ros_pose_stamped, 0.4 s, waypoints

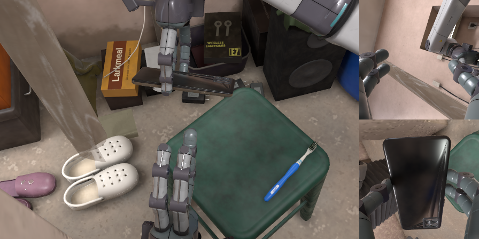R 468 -361 764, -22 56 -80, 32 -73 -60, 70, tips 0 -44 146, 12 43 147, -12 43 147. L 347 -220 874, 30 -73 61, 22 -57 -79, 85, tips 0 52 146, 12 -51 147, -12 -51 147. Camera 202 -67 1322, 33 -36 -87, -84 -53 -10
right_pose: {position: {x: 0.4685, y: -0.3612, z: 0.7639}, orientation: {x: -0.928, y: -0.193, z: 0.055, w: 0.314}}
right_gripper: {position: 0.0699}
right_thumb: {thumb_x: 0.0000, thumb_y: -0.0442, thumb_z: 0.1456}
right_index: {index_x: 0.0115, index_y: 0.0429, index_z: 0.1466}
right_middle: {middle_x: -0.0115, middle_y: 0.0428, middle_z: 0.1466}
left_pose: {position: {x: 0.3471, y: -0.2200, z: 0.8740}, orientation: {x: -0.086, y: 0.432, z: -0.882, w: 0.168}}
left_gripper: {position: 0.0850}
left_thumb: {thumb_x: 0.0000, thumb_y: 0.0516, thumb_z: 0.1459}
left_index: {index_x: 0.0115, index_y: -0.0505, index_z: 0.1471}
left_middle: {middle_x: -0.0115, middle_y: -0.0505, middle_z: 0.1471}

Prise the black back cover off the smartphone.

right_pose: {position: {x: 0.4456, y: -0.3519, z: 0.8469}, orientation: {x: -0.895, y: -0.175, z: 0.078, w: 0.402}}
right_gripper: {position: 0.0550}
right_thumb: {thumb_x: 0.0000, thumb_y: -0.0202, thumb_z: 0.1416}
right_index: {index_x: 0.0115, index_y: 0.0234, index_z: 0.1438}
right_middle: {middle_x: -0.0115, middle_y: 0.0242, middle_z: 0.1438}
left_pose: {position: {x: 0.3479, y: -0.2557, z: 0.8385}, orientation: {x: -0.082, y: 0.434, z: -0.881, w: 0.170}}
left_gripper: {position: 0.0854}
left_thumb: {thumb_x: 0.0000, thumb_y: 0.0518, thumb_z: 0.1459}
left_index: {index_x: 0.0115, index_y: -0.0508, index_z: 0.1471}
left_middle: {middle_x: -0.0115, middle_y: -0.0508, middle_z: 0.1471}
